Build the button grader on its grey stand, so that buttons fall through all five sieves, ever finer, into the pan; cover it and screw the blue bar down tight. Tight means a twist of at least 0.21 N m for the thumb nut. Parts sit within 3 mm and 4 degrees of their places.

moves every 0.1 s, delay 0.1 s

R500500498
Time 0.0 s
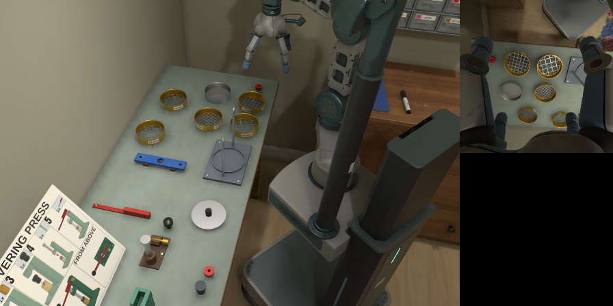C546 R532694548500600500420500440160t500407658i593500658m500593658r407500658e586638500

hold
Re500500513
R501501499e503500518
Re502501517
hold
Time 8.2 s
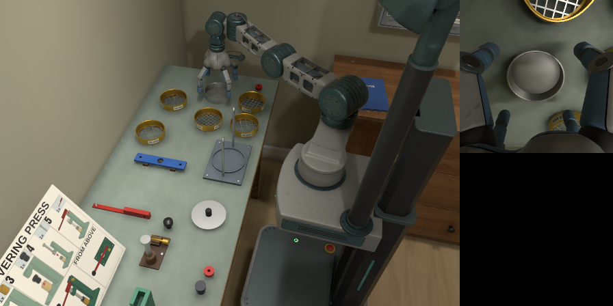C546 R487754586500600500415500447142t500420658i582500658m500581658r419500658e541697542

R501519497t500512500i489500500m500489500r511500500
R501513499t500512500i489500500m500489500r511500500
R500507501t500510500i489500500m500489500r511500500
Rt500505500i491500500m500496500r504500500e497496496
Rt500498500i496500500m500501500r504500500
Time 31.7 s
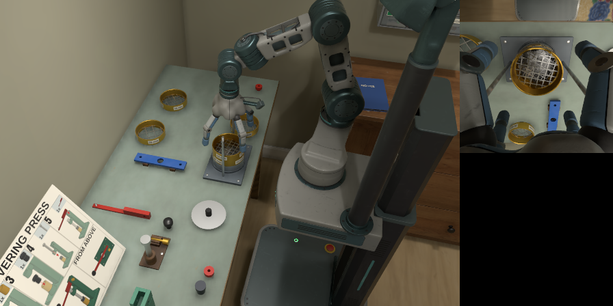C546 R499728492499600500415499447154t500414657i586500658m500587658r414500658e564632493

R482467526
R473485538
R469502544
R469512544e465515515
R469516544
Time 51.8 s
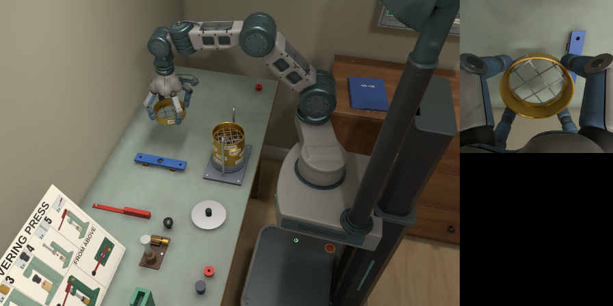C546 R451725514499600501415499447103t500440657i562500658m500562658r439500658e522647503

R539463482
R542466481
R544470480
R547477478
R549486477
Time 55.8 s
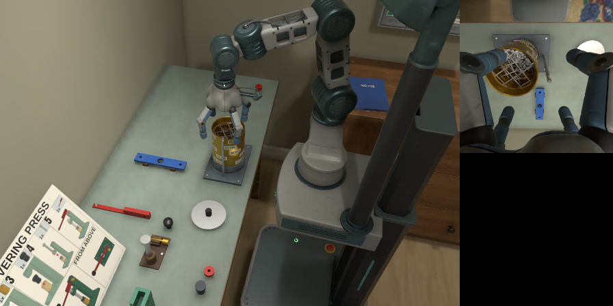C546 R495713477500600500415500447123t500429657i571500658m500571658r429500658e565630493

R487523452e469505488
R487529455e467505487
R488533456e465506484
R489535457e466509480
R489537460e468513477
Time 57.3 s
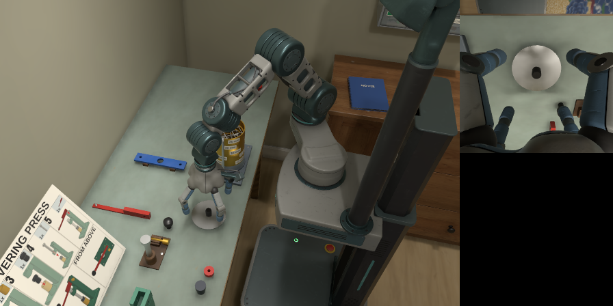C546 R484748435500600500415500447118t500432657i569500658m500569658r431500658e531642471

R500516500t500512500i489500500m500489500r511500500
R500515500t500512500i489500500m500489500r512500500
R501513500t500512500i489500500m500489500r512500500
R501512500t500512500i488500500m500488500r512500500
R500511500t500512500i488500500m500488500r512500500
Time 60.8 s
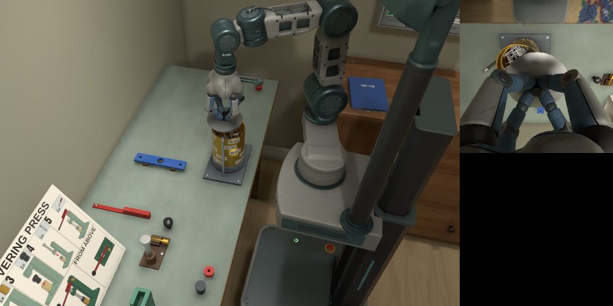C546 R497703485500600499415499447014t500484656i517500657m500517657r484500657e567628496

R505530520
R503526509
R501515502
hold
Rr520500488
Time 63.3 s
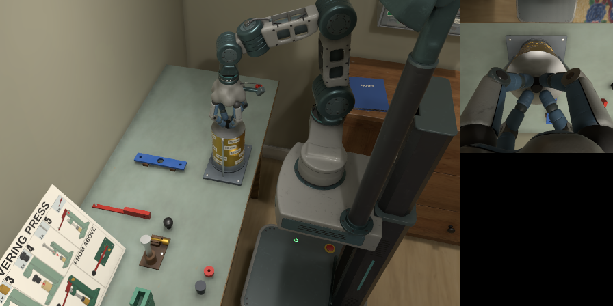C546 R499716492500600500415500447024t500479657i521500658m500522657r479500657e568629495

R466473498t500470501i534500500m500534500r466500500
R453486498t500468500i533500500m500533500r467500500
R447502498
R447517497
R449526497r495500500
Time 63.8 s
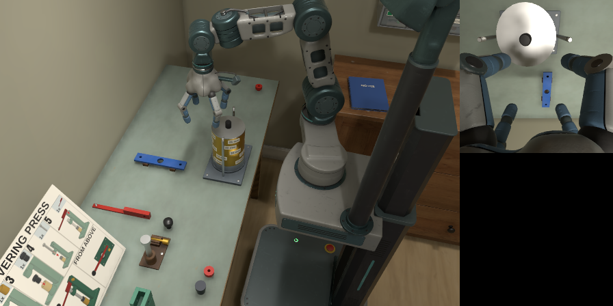C546 R478709491500600500415500447110t500435657i564500658m500564658r436500658e552631496

R453532498
R455536498500501501500e453523498
R457539498
R459541498
R460542498
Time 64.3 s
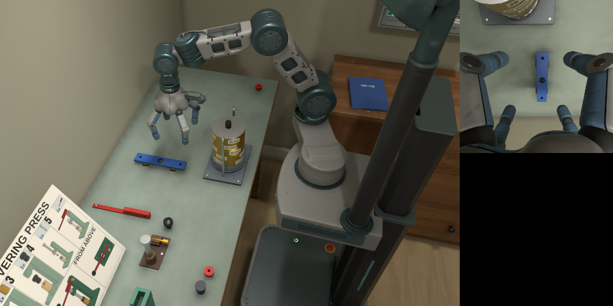C546 R454727490501600500414501448114t500433657i566500658m500567657r433500658e525641494

R464543498
R473541498
R483535499
R492521500
hold
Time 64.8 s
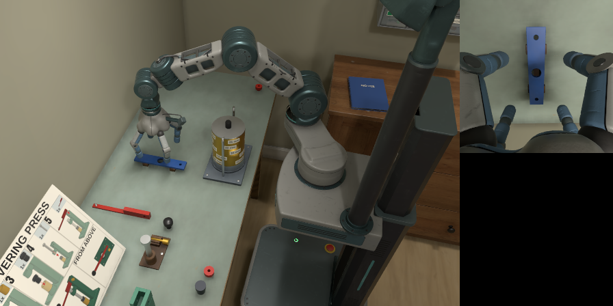C546 R440747489501600500414500448114t500433657i566500658m500567657r433500658e506653493

hold
hold
R500515500t500507500i495500500m500494500r506500500
R499528500t500513500i489500500m500488500r512500500
R499531501t500513500i489500500m500488500r512500500
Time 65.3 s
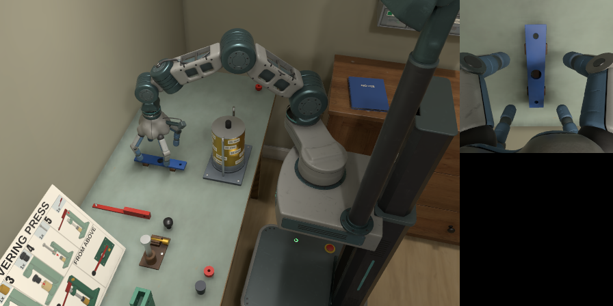C546 R439753489500600500414500448102t500440657i562500658m500561658r438500658e504656493

R500525500500499500500t500512500i489500500m500488500r512500500
R501518500t500512500i488500500m500488500r512500500e496510500
R500513500t500512500i488500500m500488500r512500500e497508500
R500506500t500512500i487500500m500488500r512500500e499504500
Rt500512500i487500500m500488500r513500500e500501500
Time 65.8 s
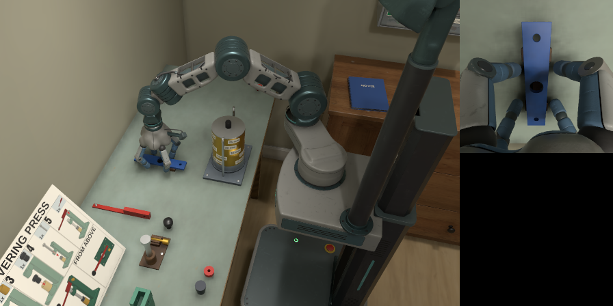C546 R439762489500600500415500447064t500460657i544500658m500543658r456500658e501661492

Rt500505500i487500500m500488500r512500500
R500500500t500499500i494500500m500495500r506500500
R500498500t500503499i495500498m500496498r504500498
R500487500t500510497i488500495m500489496r512500495
R500473500t500515495i480500492m500481493r520500492
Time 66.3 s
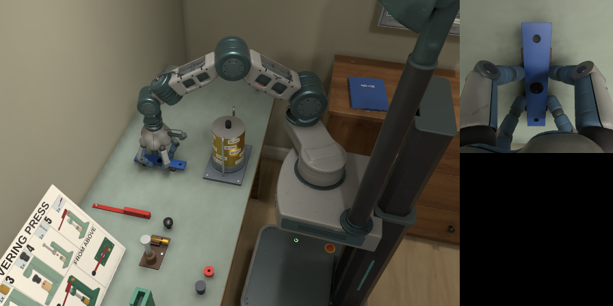C546 R439760489500600500415500447052t500465657i536500658m500536657r464500658e502660493

R501459500500498500500t500516494i478500491m500478491r522500491
R503452500500495500500m500479492
R506455500500489500500t500514495
R509462500500484499500
R512469500500482499500
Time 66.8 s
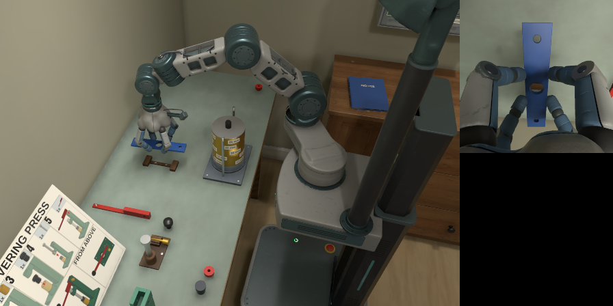C546 R442738490500600500424500435050t500466657i535500657m500535657r465500657e510650493

R513473500500482500500
R516475501500481500500
R518477501500481500500
R521479500500482500500
R522480501501482500500
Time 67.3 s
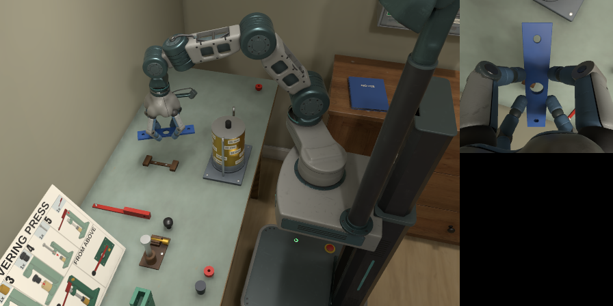C546 R449726490499600500447499415050t500466657i535500657m500535657r465500657e518644494

R523481501501482499500
R523482501500482499500
R524482501500482499500
R525482501500481500500
R525484500500481500500i479499492r521499492
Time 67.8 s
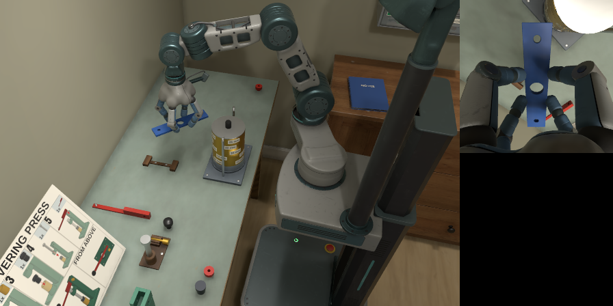C546 R462717491500600500479500402050t500466657i535500657m500535657r465500657e531637494

R525485501500482499500i479499492r521499492
R525485501500482499500i479499492r521499492
R526486501500482499500i479499492r521499492
R528488501500482500500i479499492r521499492
R528491501500482500500i479499492r521499492
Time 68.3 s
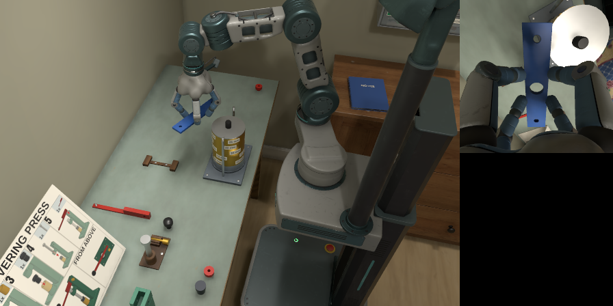C546 R476709491500600500514500401050t500466657i535500657m500535657r466500657e545632495

R528493501500482499500i479498492r521498492
R529496501500482499500i479498492r520498492
R532501501500482500500i479498492r520498492
R534506501500483500500i479498492r521498492
R527512501500488499500i479498492r521498492
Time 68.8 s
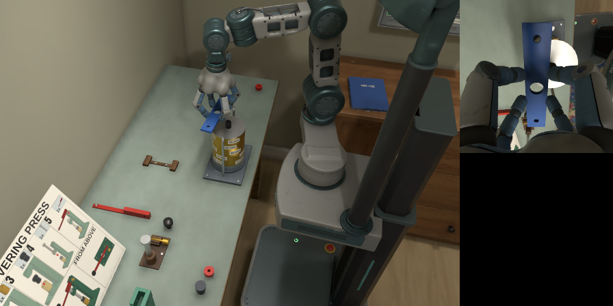C546 R494708492499600501549501413050t500466657i535500657m500535657r466500657e565629496

R518517501500494499500i479498492m500479492r520498492
R508512500i479498492r520498492
R503504500i479498492r521498492
Ri479498492r521498492
Ri479498492r520498492
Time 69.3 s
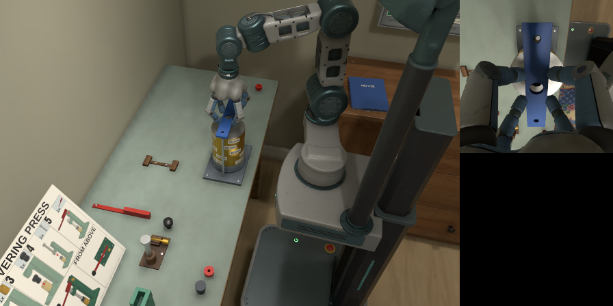C546 R499713492500600501553500415050t500466657i535500657m500535657r466500657e569629496

R500500500i479498492r520498492
R500503500i479498492r520498492
R501506500i479498492r520498492
R501507500i479498492r520498492
R501506499i479498492r520498492
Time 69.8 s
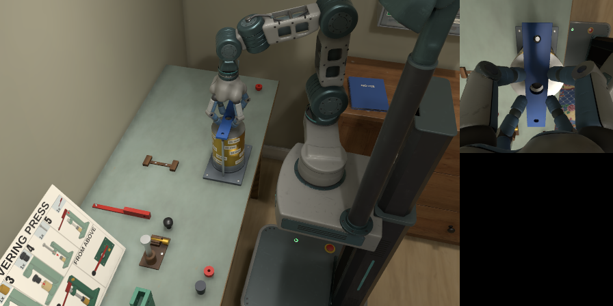C546 R499715492500600500553500415050t500466657i535500657m500535657r465500657e568629496

R500506499i479498492r520498492
R500505500i479497492r520497492
R500503500i479497492r520497492
Ri479497492r520497493
Ri479497492r520497493
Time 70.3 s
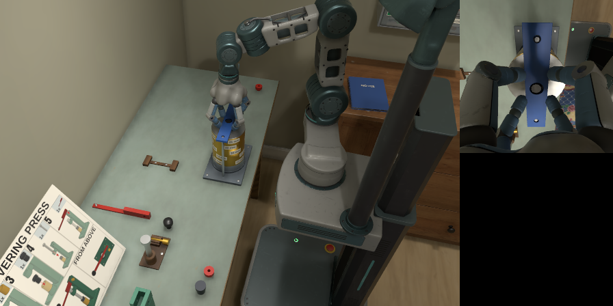C546 R499717492500600500553500415050t500466657i535500657m500535657r465500657e567629496

Ri479497492r520497492
R500500500i479497492r521497492
R500503500i479497492r521497492
R500506500i479497492r520497492
R500507500i479497492r520497492
R500506500i479497492r521497492
R500505500i479497492r521497492
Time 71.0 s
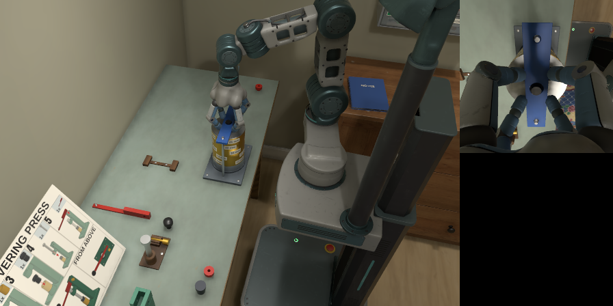C546 R499720492500600500553500415050t500466657i535500657m500535657r465500657e566629496

R500503500i479497492r520497492
Ri479497492r520497492
Ri479497492r521497492
Ri479497492r521497492
Ri479497492r521497492
R500501500t500510496i484497494m500484494r516497494
R500500500t500503499i494499498m500495498r505499498
R500499500t500499500i501500500m500501500r499500500
Rt500497500i503500500m500503500r497500500
R500497500t500496500i505500500m500505500r495500500
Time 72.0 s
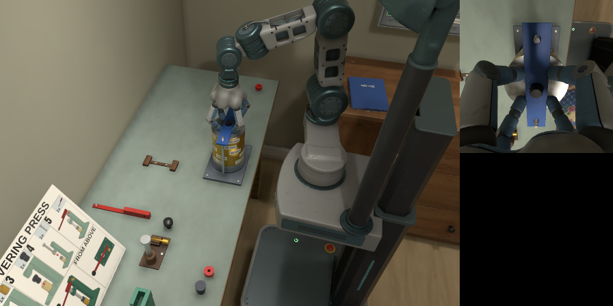C546 R499721492500600500553500415054t500464657i538500657m500537657r463500657e566629496

R500487500t500485500i514500500m500514500r485500500
R501477502t500487500r487500500
R504471514500501500500t500492500i508500500m500508500r492500500
R508471529500502500500i502500500
R513480542500504500500
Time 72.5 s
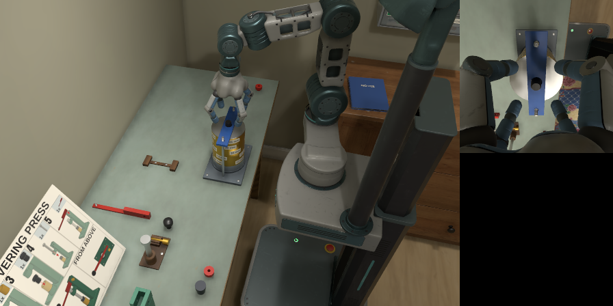C546 R500711496500600500552501415080t500450657i550500658m500550657r450500657e570629496

R515491548500505499500
R516501551500506499500
R515507552500507500500
R515512551501507500500
R515515550501507500500
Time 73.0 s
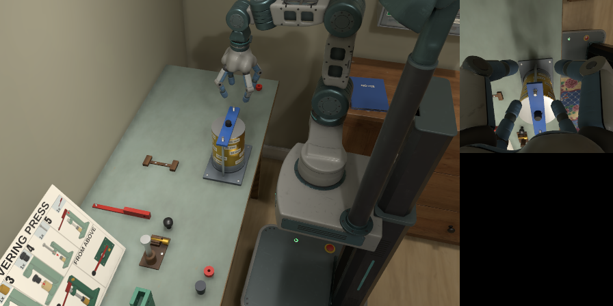C546 R508709522500600499543499410081t500450657i550500658m500550657r450500657e574629497

R515517549501507500500
R515519548501507500500
R514520548501507500500
R514522548501507500500e491509523
R514523548501507500500
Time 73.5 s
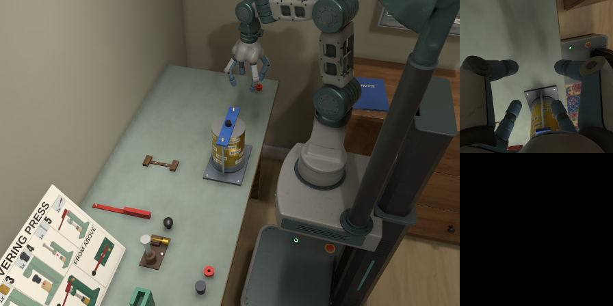C546 R517720551500600499530499405081t500450657i550500658m500550657r450500657e569632507

R515523547501507500500
R513523547501507500500
R513523547501507500500
R514522548501507501500
R513523547501506501500
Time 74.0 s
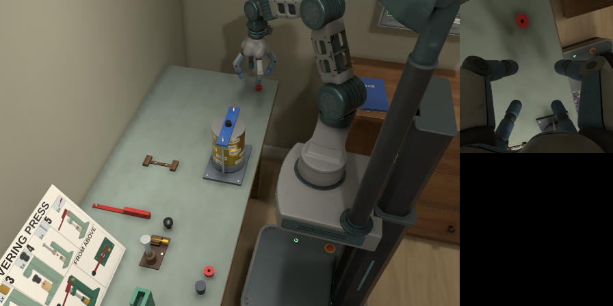C546 R524731574500600499519499402081t500450657i550500658m500550657r450500657e565637520

R513526546501506500500
R512528542501505500500
R508529532502503500500
R504527521
R501517510
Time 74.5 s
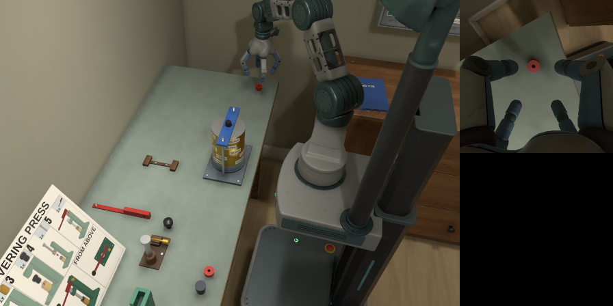C546 R531746596500600500511500401081t500450657i550500658m500550657r450500657e561650538

hold
hold
hold
hold
hold
hold
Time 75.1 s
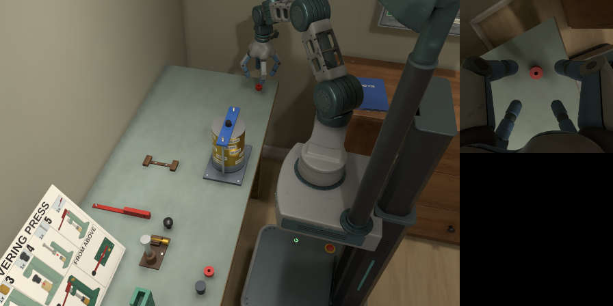C546 R531747597500600501511501401081t500450657i550500658m500550657r450500657e560651539

R499500499
hold
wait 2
R499515500t500511500i488500500m500488500r512500500e499510505
R499530500
R499533501t500511500i488500500m500488500r512500500
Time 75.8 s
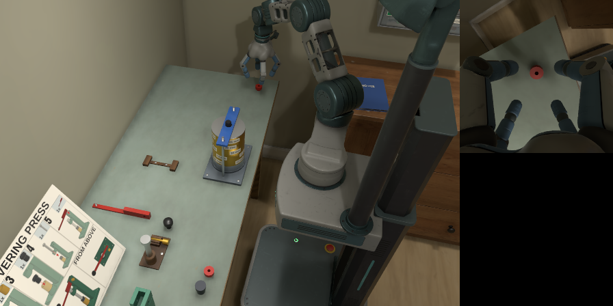C546 R530750597500600500511500401076t500453657i548500658m500548657r453500657e560652539

R499527500t500511500i488500500m500488500r512500500
R500520499500500500500t500511500i488500500m500488500r512500500
R500513500t500511500i488500500m500488500r512500500
R500506500t500511500i487500500m500488500r512500500
Rt500506501i495500500m500495500r505500500
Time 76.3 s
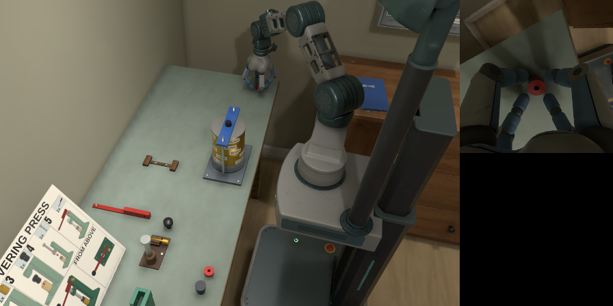C546 R530763597500600500511500401037t500472657i528500658m500528658r472500658e558658543

R500500500t500504498i493500497m500493497r507500497
Rt500507496i486500493m500486493r514500493
R500498499t500512493i479500489m500480489r521500489
R499488496m500481490
R497476490500499500500r519500490
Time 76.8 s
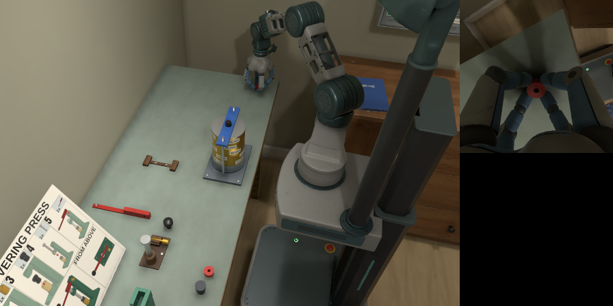C546 R530763597500600500511500401024t500478656i522500657m500521656r478500657e558658543

R493469479500495500500
R490466469500492500500
R488467462500490500500
R488470458499489500500
R487472457499488500500
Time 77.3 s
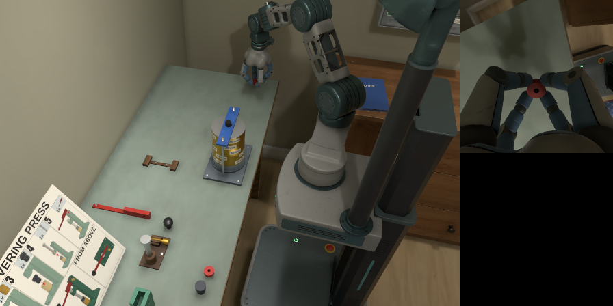C546 R526748584500600501521501402023t500479656i521500657m500521656r479500656e560646531

R486472457499487499500
R486472457499487499500
R486473457499487500500
R487473457499487500500
R487472457499488500500
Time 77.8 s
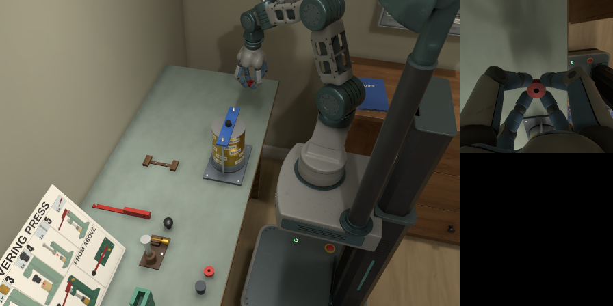C546 R519733562500600501543501409023t500479656i521500657m500521656r479500656e564635514

R486472457499488500500
R486472457499487499500
R486472457499487499500
R485472457499487500500
R486472457499488500500
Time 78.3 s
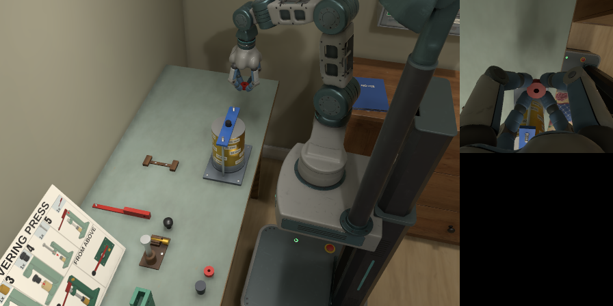C546 R512718539500600501562501422023t500479656i521500657m500521656r479500656e571630502

R486473457499488500500
R486475457499489499500
R486479459499492499500
R488491467499495500500
R492503478
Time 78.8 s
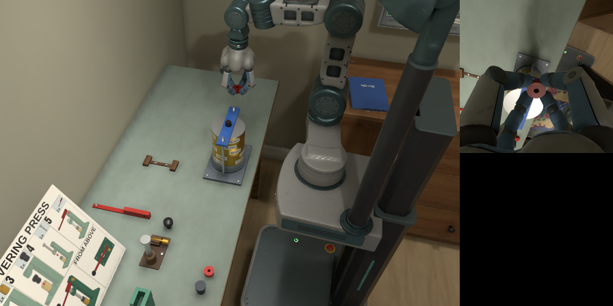C546 R505704516500600501576501435023t500479656i521500657m500521656r479500656e574629497

R497506489
hold
hold
hold
hold
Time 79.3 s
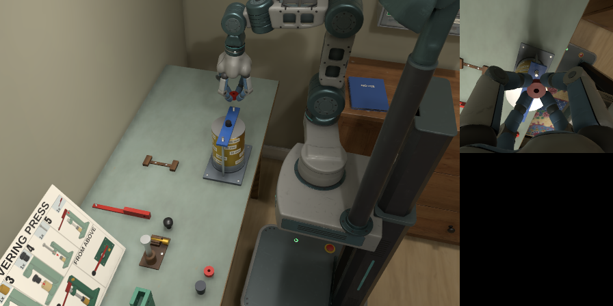C546 R503706510500600500578500437023t500479656i521500657m500521656r479500656e574629497

hold
R500509500500495500500
R500517499500491500500
R500517499500490500500
R500514500500490500500
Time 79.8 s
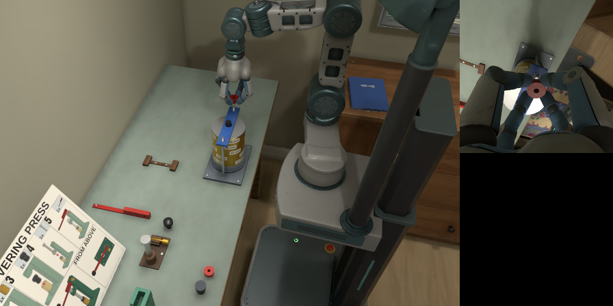C546 R503710510500600500583500444023t500479656i521500657m500521656r479500656e573629497

R500511500500490500500
R500509500500491500500
R500506500500494500500
R500504500
R500503500
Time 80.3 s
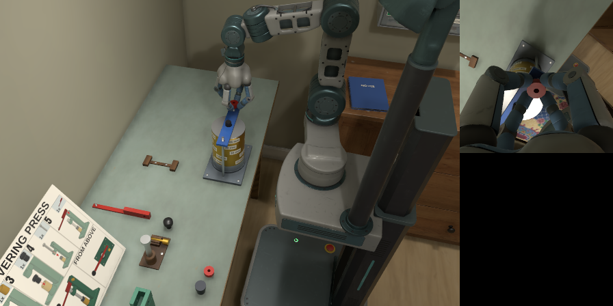C546 R503715510500600500590500456023t500479656i521500657m500521656r479500656e571629497

hold
hold
hold
R500501500500501500500t500512494i476500486m500478488r523500487
R500503500500504500500t500513494i475500486m500477488r524500487
R500504500500510500500m500477487r524500486
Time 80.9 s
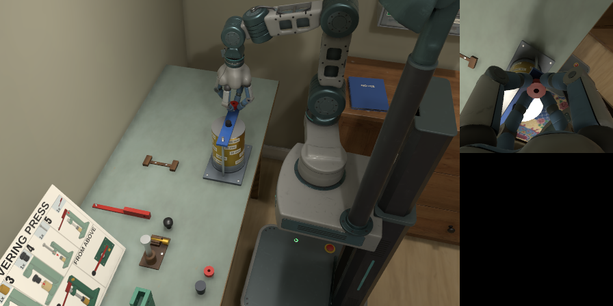C546 R503716510500600500589500455023t500479656i521500656m500521656r479500656e571629497

R500503500501519500500
R500501500501535500500
R500500500500550500500
R500500500500558500500
R500500500500559500500
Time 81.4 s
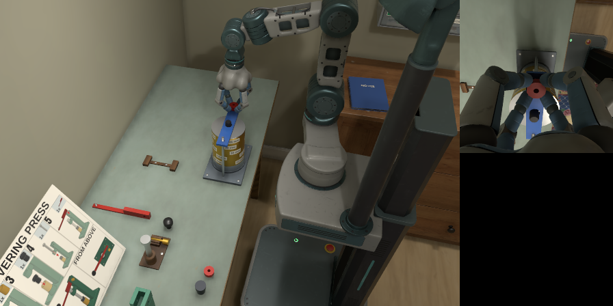C546 R503717510500600500548500412023t500479656i521500656m500521656r479500656e571629497

R500500500500559500500
R500500500500559500500
R500500500500559500500
R500500500500559500500
R500500500500559500500
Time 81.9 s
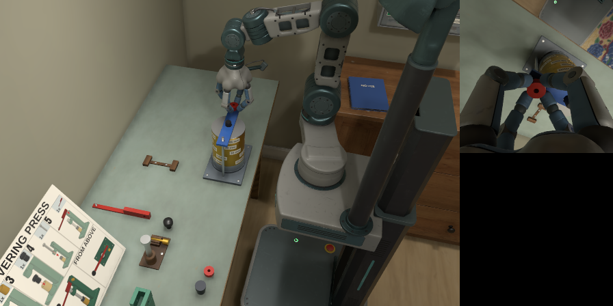C546 R503717510500600500444500417023t500479656i521500656m500521656r479500656e571629497

R500500500500559500500
R500500500500559500500
R500500500500559500500
R500500500500559500500e500500503
R500500500500559500500
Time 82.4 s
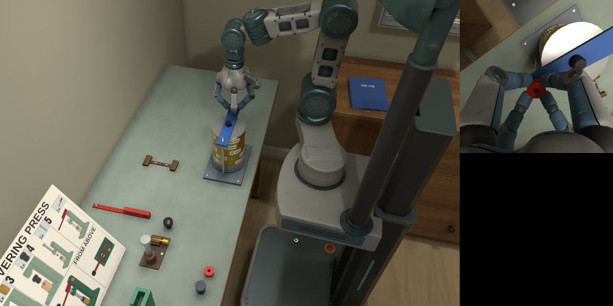C546 R503717510501600500403500522023t500479656i521500656m500521656r479500656e570629497

R500500500500559500500
R500500500499559500500
R500500500500559501500
R500500500500559500500
R500500500500559500500
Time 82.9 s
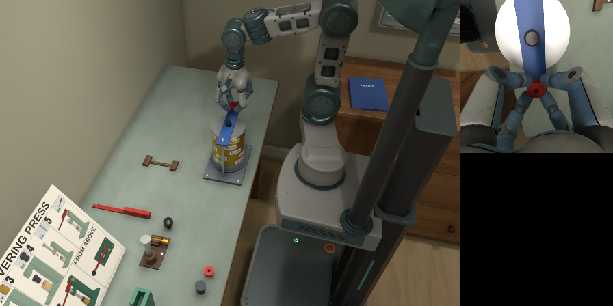C546 R503717510500600500464500593023t500479656i521500656m500521656r479500656e570629497

R500500500500559500500
R500500500500559500500
R500500500500559500500
R500500500500559500500
R500500500500559500500
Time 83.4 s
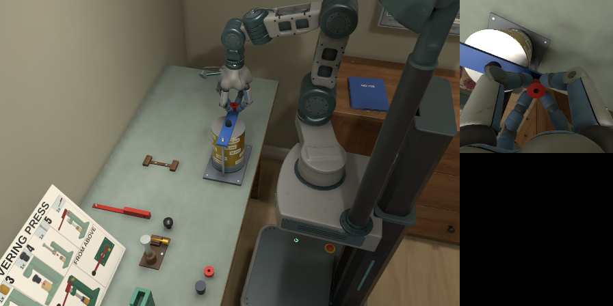C546 R503717510500600500574500567023t500479656i521500656m500521656r479500656e570629496

R500500500500559500500e500500501
R500500500500555500500
R500500500500535500500
R499500500500513500500
hold
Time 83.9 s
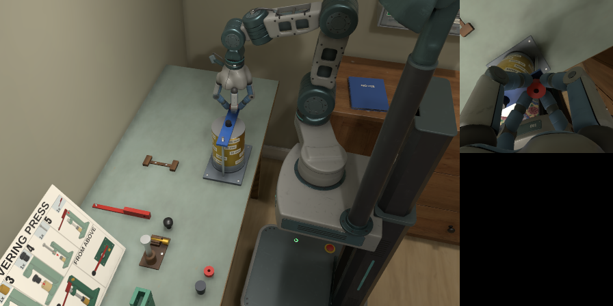C546 R503717510500600500600500499023t500479656i521500656m500521656r479500656e570629496

R500500500500500500500
hold
Rt500510495i481499490m500483491r519499490
R500500500500499500500t500503498i493500497m500494497r506500497
R500500500500495500500t500499500i501500500m500501500r499500500
R500500500500481500500t500497500i503500500m500503500r497500500
R500501500500466500500t500495500i505500500m500504500r496500500
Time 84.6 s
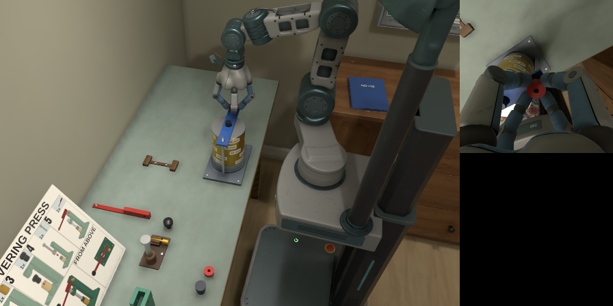C546 R503717510500600500600500502026t500477656i522500657m500522656r477500657e570629496

R500501500500454500500t500492501i509500500m500508500r492500500
R500500500500446500500
R500499500500442500500m500505501r495500501
R500500500500442500500
R500500500500442500500
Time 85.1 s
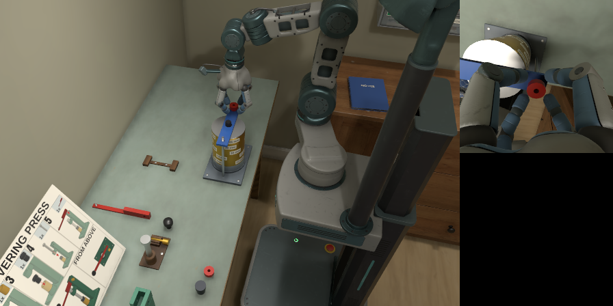C546 R503717510500600500565500576042t500469657i531500657m500531657r469500657e570629496

R500500500500442500500
R500500500500442500500
R500500500500442500500
R500500500500442500500
R500500500500442500500
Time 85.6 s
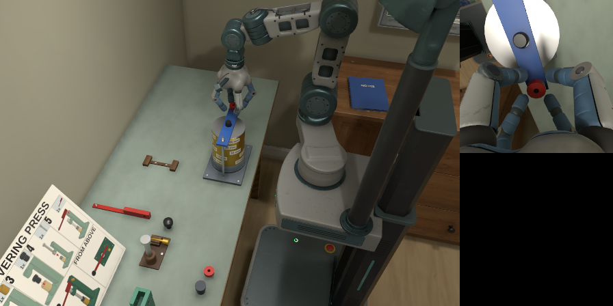C546 R503717510500600500464500593044t500469657i532500657m500532657r468500658e570629496

R499500500500442500500
R499500500500442500500
R500500500500442500500
R500500499500442500500
R500500499500442500500
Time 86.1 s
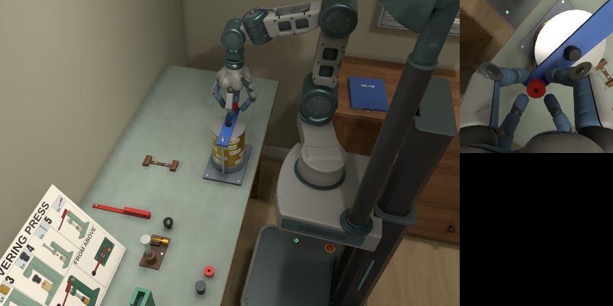C546 R503717510500600500401500513044t500469657i532500657m500532657r468500658e570629496

R500500500500442500500
R500500500501442500500
R500500500501442500500
R500500500500442500500
R500500500500442500500
